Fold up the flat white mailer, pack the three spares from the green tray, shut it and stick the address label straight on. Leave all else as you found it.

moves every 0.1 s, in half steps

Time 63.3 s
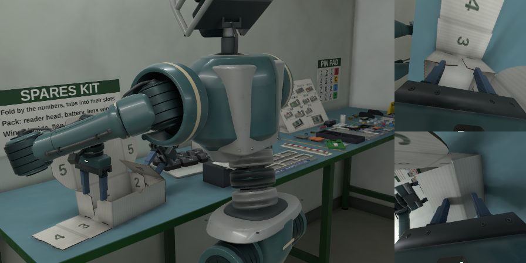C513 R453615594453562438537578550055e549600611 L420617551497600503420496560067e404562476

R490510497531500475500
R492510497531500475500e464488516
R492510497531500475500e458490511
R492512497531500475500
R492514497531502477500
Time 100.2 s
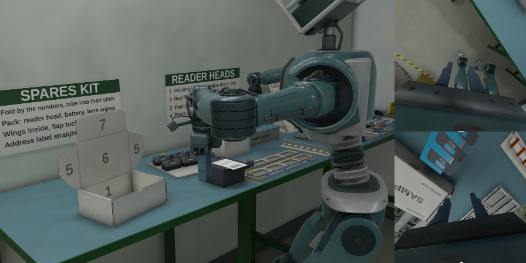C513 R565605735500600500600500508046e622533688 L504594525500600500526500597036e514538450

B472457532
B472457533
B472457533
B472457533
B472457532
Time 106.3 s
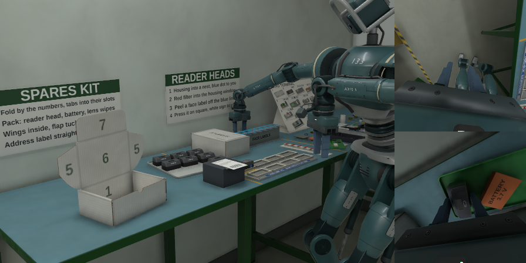C513 R554632802500600500586500551045e615546770 L594594571500600500478500598036e640538512

R500500500500500500495
R500500500500500500495
R500500500500500500495
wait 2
R500486500
R500462500
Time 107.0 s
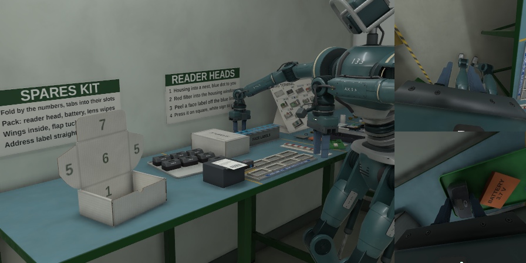C513 R554630802500600500586500551040e615545770 L594594572500600500478500598036e640538512

R500434500
R500412500
R498408486
R492416461
R488440432500498498500
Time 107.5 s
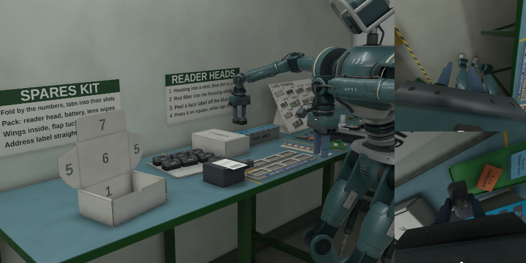C513 R553610797500600500586500551040e621534773 L594594571500600500478500598036e640538512

R484472410500496498500
R482494395500496500500
R478500391500496500500
R480500391500496500500
R480500391500496500500
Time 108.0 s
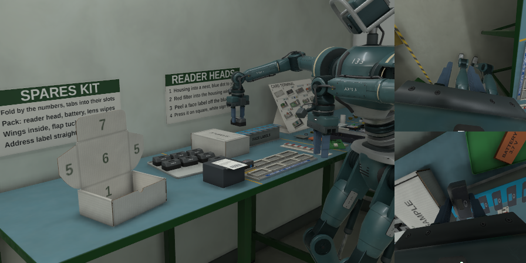C513 R549608769500600501584499554040e621533773 L594594571500600500478500598036e640538512

R480500391500496500500
R480500391498496500500
R480502391498496500500
R480500391500496502500
R480500391500496500500
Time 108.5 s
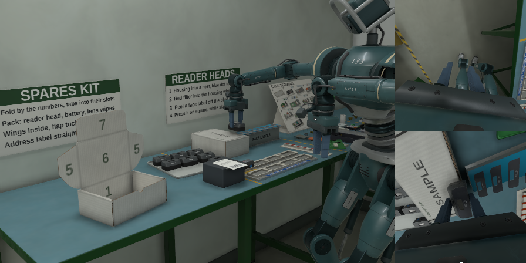C513 R544608741500600500582500558040e613543770 L594594571500600500478500598036e640538512

R480500391500496500500e447546472
R480502391498496500500
R480500391500496500500
R482500391500496500500
R480500391500496500500
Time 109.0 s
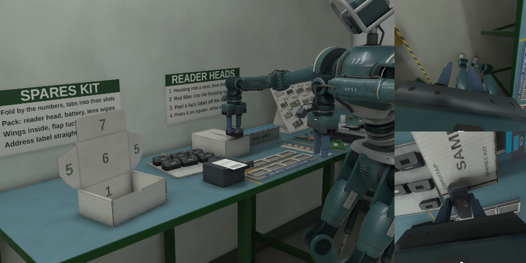C513 R538608712500600500580500561040e598555760 L594594571500600500478500598036e640538512

R480500391498496500500
R480500391498494500500
R482500391
R480500391500496500500
R480502393500496500500
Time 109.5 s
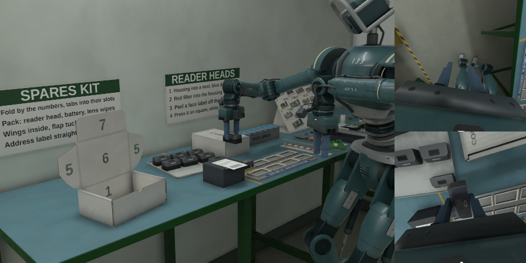C513 R533608684500600500577500564040e583564742 L594594571500600500478500598036e640538512

R482500395500496500500
R487500420
R494500461
R499500492
hold
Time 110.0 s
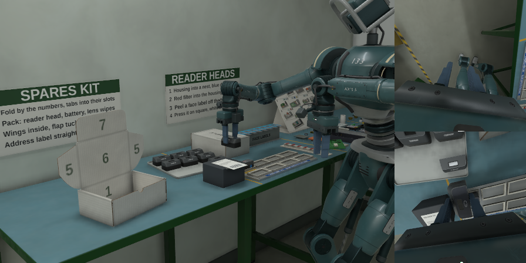C513 R531608670500600500576500565040e575566729 L594594572500600500478500598036e640538512

hold
B502501501
B508504503
B518509506
B528515509
